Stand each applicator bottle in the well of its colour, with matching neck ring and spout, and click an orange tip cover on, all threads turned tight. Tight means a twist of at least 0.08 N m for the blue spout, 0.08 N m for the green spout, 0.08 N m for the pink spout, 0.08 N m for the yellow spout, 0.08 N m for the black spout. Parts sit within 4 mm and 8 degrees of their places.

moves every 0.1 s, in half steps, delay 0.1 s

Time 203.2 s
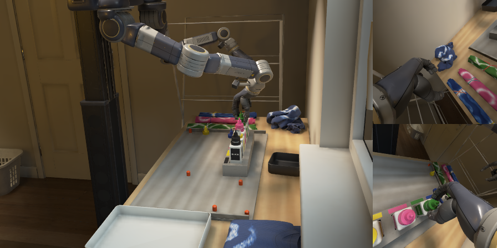C518 R550624655500600500452500588037t515521624i523573625m506573625r490540566l479539560e502553597 L567606765500600500411500546060t515491624i524416625m507416625r490460566l478461560e470573780

hold
hold
hold
R500500500
R499500498
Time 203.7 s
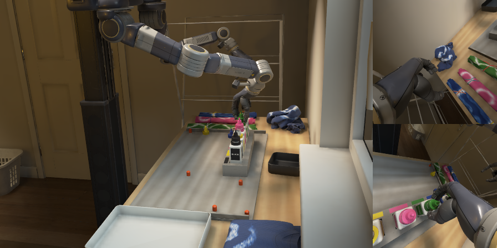C518 R550624654500600500452500588037t515521624i523573625m506573625r490540566l479539560e502553597 L567606764500600500411500546060t515491625i524416625m507416625r490460566l478461560e470573780

hold
hold
hold
R497500499
Rt500504500i500495500m500495500
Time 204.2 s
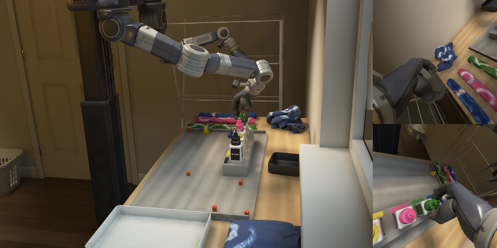C518 R550625654500600500452500588037t515521624i523573625m506573625r490540566l479539560e502553597 L567606764500600500411500546060t515491624i524416625m507416625r490460566l478461560e470573780

R496498500
Rt500504500i500495500m500495500
Rt500504500i500495500m500495500
Ri500495500m500495500
R496498497500502500500t500499500i501500500m500495500
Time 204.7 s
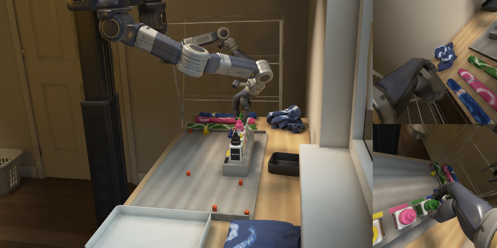C518 R550625654500600500452500588026t515525624i523567626m506566625r490540566l479539560e502553597 L567606764500600500411500546060t515491624i524416625m507416625r490460566l478461560e470573780

Rt501505499i500497499m500499499
Rt502517495i499492497m500494497r500500498l500500498
R497500499500508500500t503527491i498487496m499490495r500500497
R497500499500520500500l501500497e493500481
R496498497499542498500t503525492i498486496m499489496r500500497
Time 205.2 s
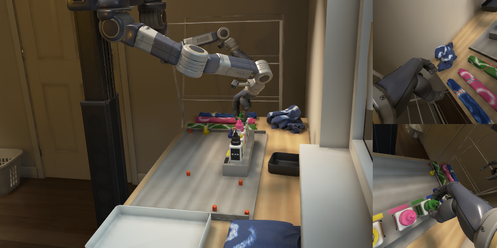C518 R550625654500600500455500589023t515527624i524566625m506564625r490540564l479539558e502554596 L567606764500600500411500546060t515491624i524416625m507416625r490460566l478461560e470573780

R498498496499576498500r500500497l501501497
R498500496500594500500t503525492r500500497e447510422
R496498497502590499500t503528490i498485495m500488495r500500497l500500498
R496500497500580500500r500500497l500500498e471482452
R497500499500572500500t504527490l500500498
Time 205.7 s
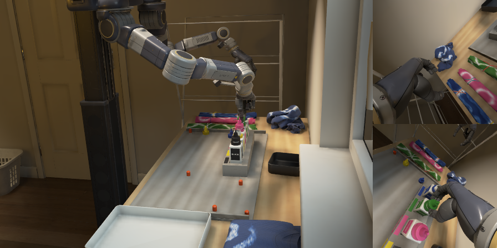C518 R550625654500600499527501596022t514528624i524565625m506564625r491540560l479540554e491555579 L567606764500600500411500546060t515491624i524416625m507416625r490460566l478461560e470573780

R497500499500566500500r499501498l500501498e489486479
R496500500500564500500e475528490
R496500500500564500500e470552502
R496500497500570500500t505527490i497485495r500501499l500501499
R498500496500580500500
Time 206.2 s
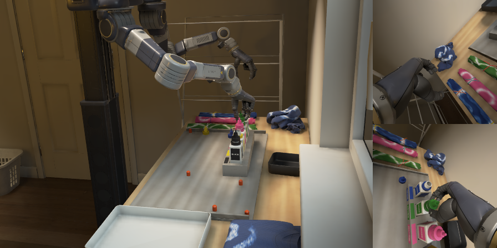C518 R550625654500600500578500562022t514528624i525565625m506564625r490541557l479541552e485557575 L567606764500600500411500546060t515491624i524416625m507416625r490460566l478461560e470573780

R499500498500588500500
R499500498498598501500r500502499e498562566
R498500496498606501500
R496500497497610499500e530534595
R496502497498612501500
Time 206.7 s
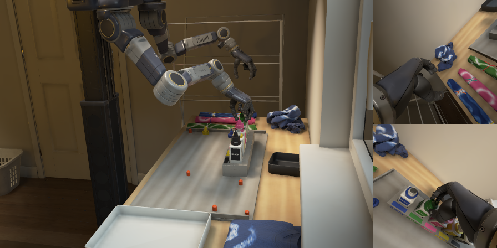C518 R550625654500600501598501478022t514528624i524565625m506564625r490543556l478542551e482574589 L567606764500600500411500546060t515491624i524416625m507416625r490460566l478461560e470573780

R496502497498612501500e545500605
R495502498496606502500e547484597
R493500499496568502500
R493500499498526501500
hold
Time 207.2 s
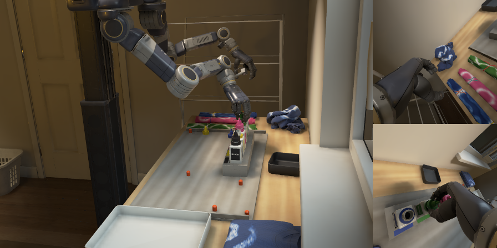C518 R550625654500600500552500414022t514528624i524565625m506564625r490543556l478542551e492575612 L567606764500600500411500546060t515491625i524416625m507416625r490460566l478461560e470573780

hold
hold
hold
Rt503516496i498491498m500493498
R499498498t500501500i500499500m500499500
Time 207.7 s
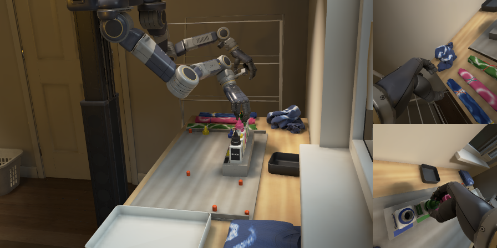C518 R550625654500600500550500413022t514528624i524565625m506564625r490543556l478542551e492575613 L567606764500600500411500546060t515491624i524416625m507416625r490460566l478461560e470573780

Rt500499500i500501500m500501500
R499500498500492500500t500498500i500502500m500502500
R499500498500456500500t500497500i500504500m500504500
R499500498501418502500t500495500i500506500m500506500r500499502l500499501e474502423
R496500497503400501500i500504500r500498504l500499503
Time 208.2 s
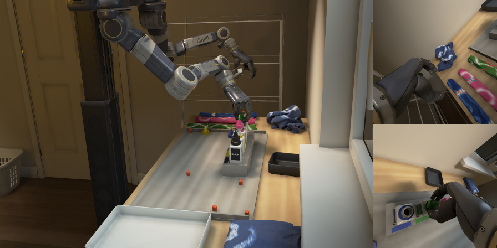C518 R550625654500600500568500427030t514524624i524569626m506568625r490543556l478541551e491575609 L567606764500600500411500546060t515491624i524416625m507416625r490460566l478461560e470573780

R496498497502396499500t501498500m500503500r500497505l500499503e464488404
R496498500500396500500r500499506l501499505
R497498499500398500500l500500504e480462416
R498498501502400499500r500500504l500500503
R499498498503402501500l500500502e508432437
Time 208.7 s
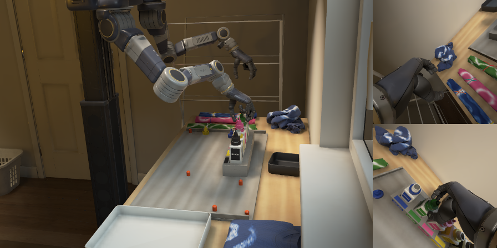C518 R550625654499600499599501516037t515521624i524572626m506572625r490541564l478540557e483570585 L567606764500600500411500546060t515491624i524416625m507416625r490460566l478461560e470573780

R499498498503414501500
R500496496502428499500r500500501
R501498497502436499500l500500501
R501498497500440500500
R502496499500440500500
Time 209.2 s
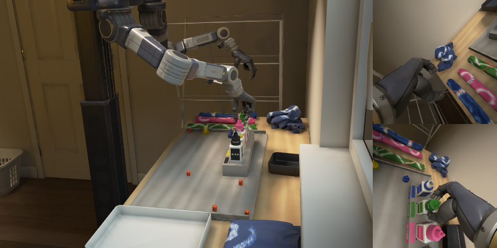C518 R550625654500600499563501578037t515521624i524572626m506572625r490540566l478540559e487554574 L567606764500600500411500546060t515491625i524416625m507416625r490460566l478461560e470573780

R500496500502434499500l501499501
R496498502502428499500
R496498500500418500500
R496500500500408500500e549496569
R497500499500402500500
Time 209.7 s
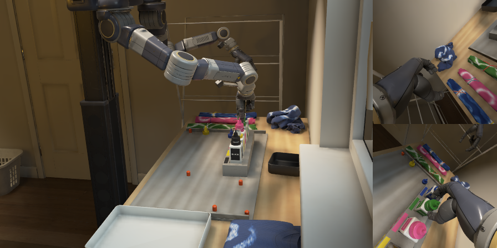C518 R550625654500600499499501600037t515521624i524572626m506572625r490540566l479539560e492556582 L567606764500600500411500546060t515491624i524416625m507416625r490460566l478461560e470573780

R498498501500400500500
R498496501500428500500
R497496499500468500500
hold
R495500494500500500500
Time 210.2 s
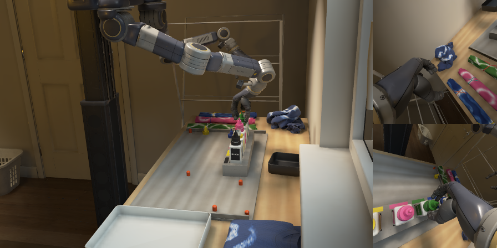C518 R550625655500600500441500581037t515521624i524572626m506572625r490540566l479539560e504553602 L567606765500600500411500546060t515491625i524416625m507416625r490460566l478461560e470573780

Rt500501500i500497500m500498500
R498500496500502500500t500505500i500494500m500495500
R498500496
R496498497499502498500t500504500i499494500m500495500
R496498497t500504500i499494500m500495500
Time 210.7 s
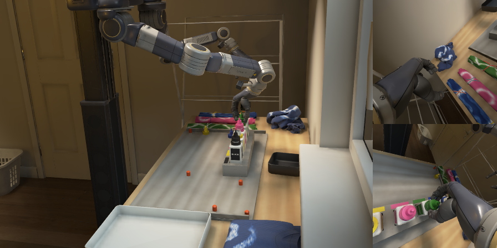C518 R550625654500600500442500582028t515525624i524567626m506568625r490540566l479539560e504553602 L567606764500600500411500546060t515491624i524416625m507416625r490460566l478461560e470573780

R495498496500502500500t500499500i500499500m500495500
Rt501507499i500496499m500497499l500500499
Rt502519495i499491497m500493497r500500497l500500498
R499500498500502500500t503527492i498487496m500490495l501500497
R497500499500512500500t502521494i498489497m500491496r500500497e499496489
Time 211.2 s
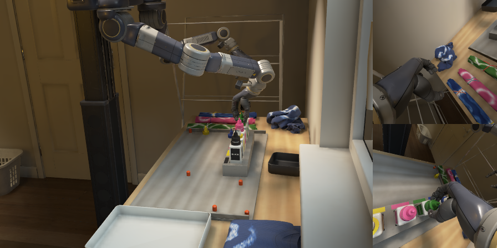C518 R550625654500600500443500582023t515526624i524564626m506565625r490540564l479539558e503553600 L567606764500600500411500546060t515491624i524416625m507416625r490460566l478461560e470573780

R497498499502524499500t502521494i498488496m500490496r500500497l501500497
R498500496499554498500r500500497
R498500496499588498500r500500497l500500498e449520414
R495500496500600500500t503524492i498487496m499489495r500500497l500500498
R495500496500594500500t503527491i497486496m499488495l500500498e452502432
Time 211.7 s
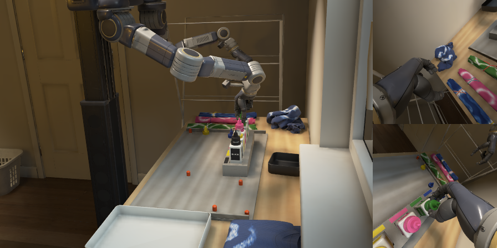C518 R550625654500600499491501600023t515526624i524564625m506565625r491540560l479539555e497555588 L567606764500600500411500546060t515491624i524416625m507416625r490460566l478461560e470573780

R497500499502584499500t503529489i497485495m499486494r499501498l500501498
R499500498501576497500t503530489i497484495
R497500499500568500500r500501498l500501499e486492478
R496500500500566500500r500501499l500501499e476528492
R497500499500566500500e471550504
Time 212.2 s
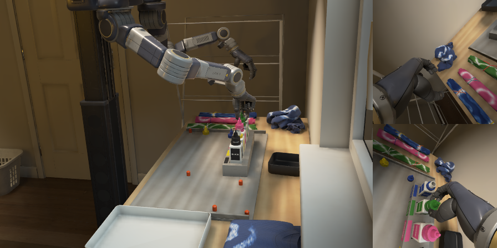C518 R550625654500600499560501580022t515527624i524564626m505564625r490541557l479540552e488553575 L567606764500600500411500546060t515491624i524416625m507416625r490460566l478461560e470573780

R498500496500570500500
R498500496500578500500t504529489i497484494r500501499l500501499
R499500498497586499500
R499500498497598499500e499560568
R499500498498608501500
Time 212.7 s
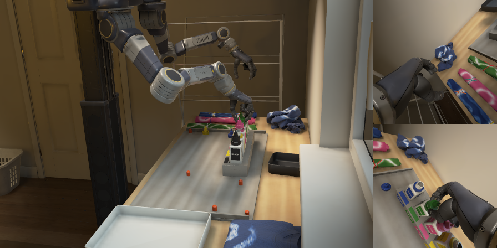C518 R550625654499600500598501519022t515527624i524564626m505564625r490542556l478542551e480570580 L567606764500600500411500546060t515491624i524416625m507416625r490460566l478461560e470573780

R499500498498614501500e533532595
R498502496497614499500
R498500496497612499500e545500605
R495500498498604501500
R496500500498566501500
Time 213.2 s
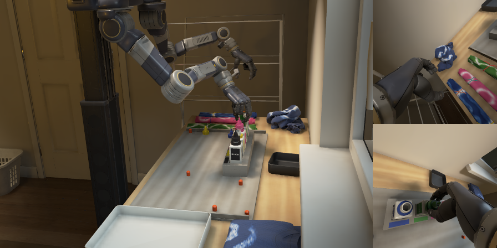C518 R550625654500600501565501424022t515527624i524564626m505564625r490542556l478542551e488577605 L567606764500600500411500546060t515491625i524416625m507416625r490460566l478461560e470573780

hold
hold
hold
hold
hold
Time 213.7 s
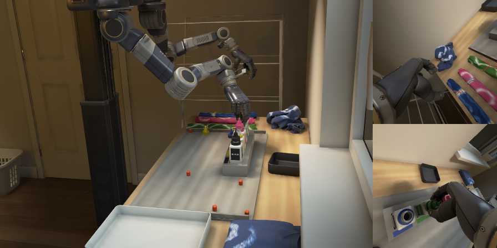C518 R550625654499600500549501413022t515527624i524564626m505564625r490542556l478542551e491576613 L567606764500600500411500546060t515491624i524416625m507416625r490460566l478461560e470573780

R497500499t501515496i499491498m500493498
R496500497t499500500i500499500m500499500
Rt500499500i500501500m500501500
R496500497500492500500t500498500i499503500m500503500
R498500496500456500500t500497500i500504500m500504500e488504459
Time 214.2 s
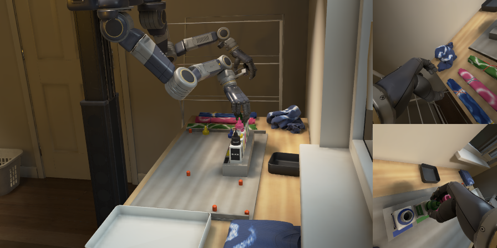C518 R550625654499600500550500414026t515525624i524566626m505566626r490542556l478542551e491576613 L567606764500600500411500546060t515491624i524416625m507416625r490460566l478461560e470573780

R499500498502418499500t500494500i500508500m500507500r500499502l500499501
R497498499502400499500t500496500m501505500r500498506l501497503e462502409
R496498497500398500500i500503500r500500505l501498505
R496498497500398500500i500500499r500500503e468482411
R498498501502398499500r500500502l500500502
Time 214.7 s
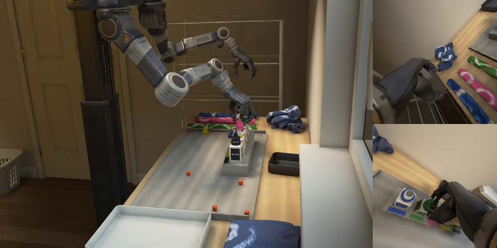C518 R550626653499600499597501476038t515520624i524573626m506573626r490541561l479539555e483577595 L567606764500600500411500546060t515491624i524416625m507416625r490460566l478461560e470573780

R500498500502398499500t500501500r500500502l500500502e492450423
R500500500502398499500
R501498497502412499500r500500502l500500502
R502496495503426501500l500500502
R503496496501432502500r499500502
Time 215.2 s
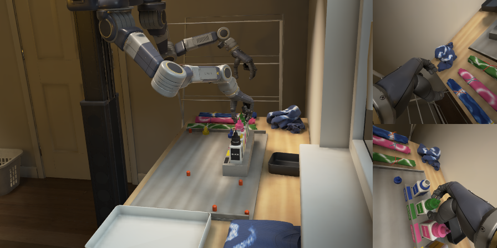C518 R549626654500600499579501562037t515521624i524573625m506573626r490541564l478539558e482563576 L567606764500600500411500546060t515491624i524416625m507416625r490460566l478461560e470573780

R502496499500436500500l501500501
R500496500502434499500r500499501
R500496500502430499500
R498498501502424499500
R496500502500412500500e543498559
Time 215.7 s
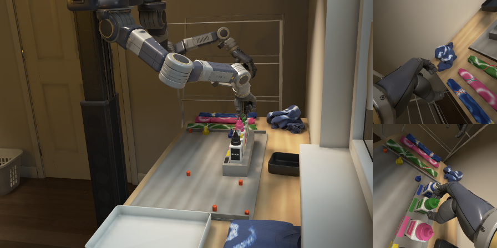C518 R550625653500600499526501597037t515521624i524573625m506573626r490540566l479539559e488557578 L567606764500600500411500546060t515491624i524416625m507416625r490460566l478461560e470573780

R496500500500402500500
R498498501502398499500
R498498501502404499500e560470604
R497496499500440500500
R496496497500478500500
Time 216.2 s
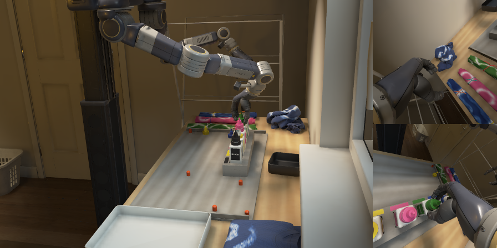C518 R550625654500600500443500582037t515521624i524573625m506573626r490540566l479539559e502554599 L567606764500600500411500546060t515491624i524416625m507416625r490460566l478461560e470573780

hold
hold
hold
hold
R501498502t500505500i500496500m500494499
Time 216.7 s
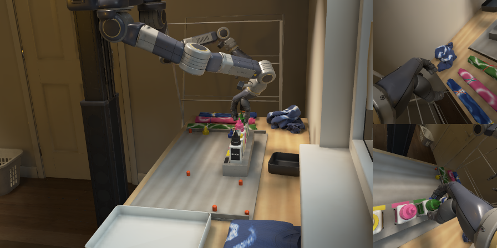C518 R550625654500600500439500580037t515521624i524573625m506573626r490540566l479539559e504553602 L567606764500600500411500546060t515491625i524416625m507416625r490460566l478461560e470573780

R501498502497502499500
Rt500505500i500496500m500495500
Rt500504500i500496500m500496500
Rt500504500i500496500m500496500
Rt500499500i500495500m500501500
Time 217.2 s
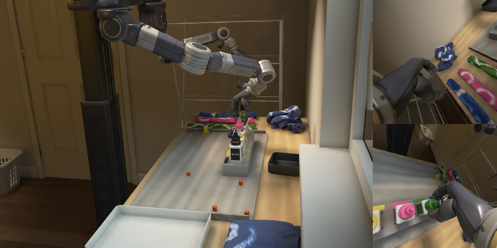C518 R550625654500600499440501580026t515526625i524568625m506566625r490540566l479539559e504553603 L567606764500600500411500546060t515491624i524416625m507416625r490460566l478461560e470573780

Rt501511497i499496499m500495498r500500499
R497500499500504500500t502524492i498491497m500489496r500500497l500500498
R497500499500516500500t502525492i498490497m500489496
R497498499502532499500t502522493r500500497l501500497
R496498497500562500500t502521493r500500497
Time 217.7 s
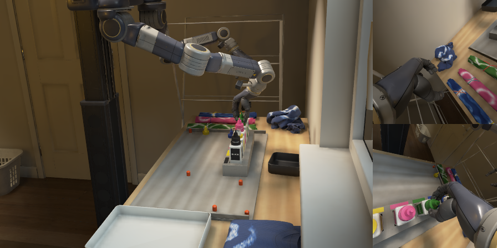C518 R551626654500600499447501585023t515528624i524566625m506565625r490540563l479539557e503553601 L567606764500600500411500546060t515491625i524416625m507416625r490460566l478461560e470573780

R497500495500590500500r500500497l501501498e447520410
R498500496502598499500t502522493i498489497r500500497l500500498
R496500497500596500500t503526491i498487496m499487495r500500497l500500498
R497498499500586500500t503529488i498485495m499485493l500500498e466492448
R497500499500576500500t503530488r500501498l500501498
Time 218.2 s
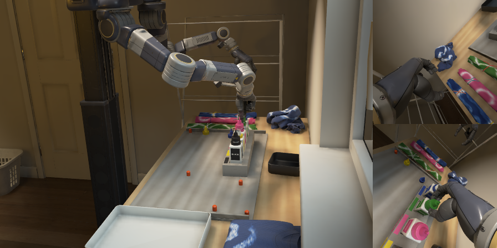C518 R550626654499600499526501597022t515529624i524566625m506565625r491540559l479540554e490558581 L567606764500600500411500546060t515491624i524416625m507416625r490460566l478461560e470573780

R497500499500570500500m500485494e477504478
R496500500500568500500l500501499e464542496
R496500500500570500500r499501499l500501499e464558509
R496500497500576500500
R500500496499582498500
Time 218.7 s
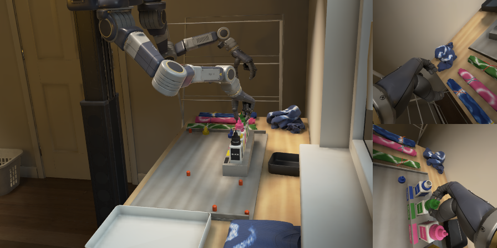C518 R550626654499600500576501565022t515529624i525566625m506565625r490541557l478541552e483563576 L567606764500600500411500546060t515491624i524416625m507416625r490460566l478461560e470573780

R501500497499592498500t504529488r500502499
R499500498498604501500e504554574
R497500499498608501500
R498500496497608499500e535520590
R496500497497598499500
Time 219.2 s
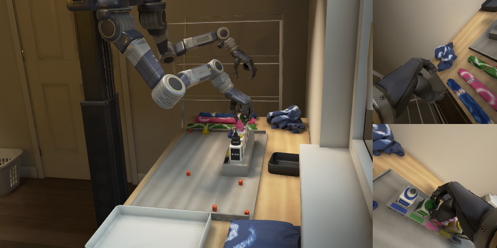C518 R550626654499600501596501472022t515529624i525566625m506566625r490543556l478541551e480578592 L567606764500600500411500546060t515491624i524416625m507416625r490460566l478461560e470573780

R496500497498584501500
R496500497498570501500
R495500498498558501500t507529489m499484493e529486553
R495500498498546501500
R496498497500534500500t510529488
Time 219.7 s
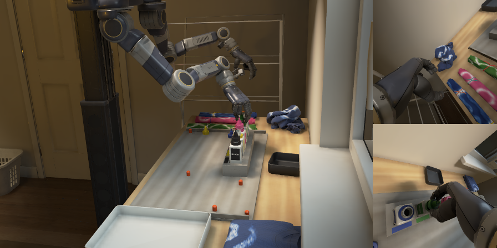C518 R550626654500600501556501417021t511529623i525565625m507566625r490543556l478541551e489578611 L567606764500600500411500546060t515491624i524416625m507416625r490460566l478461560e470573780

R497498499500520500500
hold
Rt513529488m498482492
hold
Rt514529488i496487495
hold
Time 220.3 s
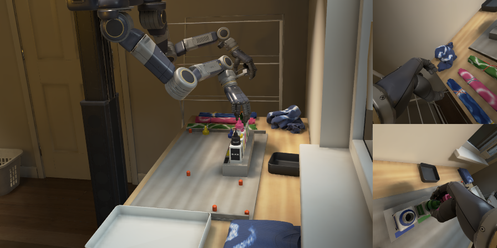C518 R550626654500600500546500411021t510530623i525565625m505567625r490543556l478541551e490577615 L567606764500600500411500546060t515491624i524416625m507416625r490460566l478461560e470573780

Rt508515496i498493498m500491497
R496498497500500500500t500501500i501500500m501500500
R496498497500498500500t500499500i501501500m500502500
R496498497500496500500t501498500i501503500m500503500
R498492496502480499500t501497500i500504500m499503500
R499480498502452499500t502492500i500508500m500507500r500499502l500499502
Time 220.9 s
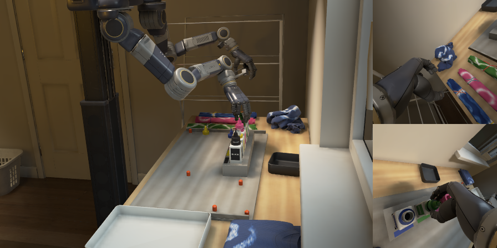C518 R550625654500600500550500414027t509526624i526567625m506569626r490543556l478541551e490577614 L567606764500600500411500546060t515491624i524416625m507416625r490460566l478461560e470573780

R499468498500426500500t503490501i499510501m500508500r500497503l500499504e482500435
R499458498500408500500t504492501m501506500r500498506l500499503e480492416
R493454504500422500500i499503500r500499504l501499505e483488432
R488456511500462500500t502499500i499501500e500488473
R475468535r500500502l501499504e514494513
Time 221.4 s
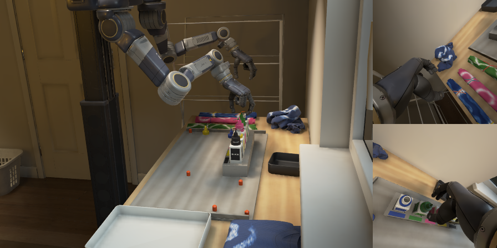C518 R550617654499600500591501459046t513516625i525577626m506578626r490540561l478540556e485576598 L567606764500600500411500546060t515491625i524416625m507416625r490460566l478461560e470573780

R455486570t501500500r500500502l500500502e520502544
R438508594r500500502e517506563
R431528603r500500502e511510575
R430544601500502500500r500500502e505512580
R432554600e500512583
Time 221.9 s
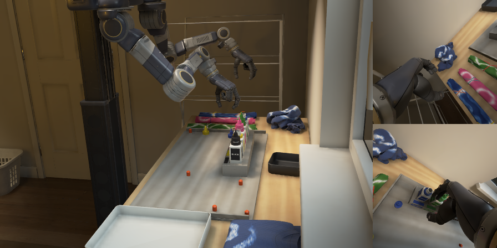C518 R535617677499600500593501463047t514516624i524578626m506578626r490540565l478539559e489577610 L567606765500600500411500546060t515491624i524416625m507416625r490460566l478461560e470573780

R435562596e494510584
R438566594e487508585
R442574588502502499500e483504585
R444582580e478502581
R458576558
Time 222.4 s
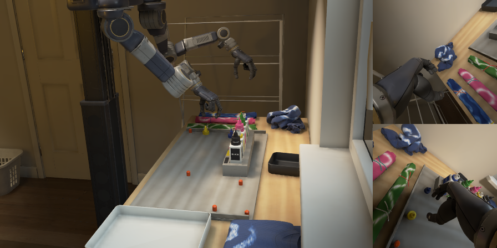C518 R519636703500600500592500461047t514516624i524578626m506578626r490540566l478539559e487579633 L567606764500600500411500546060t515491624i524416625m507416625r490460566l478461560e470573780

R477562530
R491540509
R497516499
hold
hold
